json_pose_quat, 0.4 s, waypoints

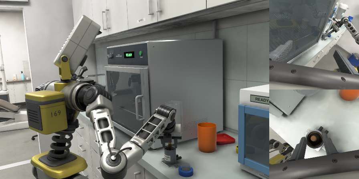R 300 -389 89, 48 28 -83, 51 -86 0, 42. L 323 140 310, 26 -91 -33, -95 -29 5, 110. Base. Camera -531 -997 499, 71 69 -15, 69 -72 -6
{"right": {"position": [0.300, -0.389, 0.089], "rotation": [0.077, -0.922, -0.253, -0.282], "gripper": 0.042}, "left": {"position": [0.323, 0.140, 0.310], "rotation": [0.359, 0.664, -0.473, 0.455], "gripper": 0.110}, "base": [0.000, 0.000, 0.000]}

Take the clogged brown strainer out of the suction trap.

{"right": {"gripper": 0.002}}
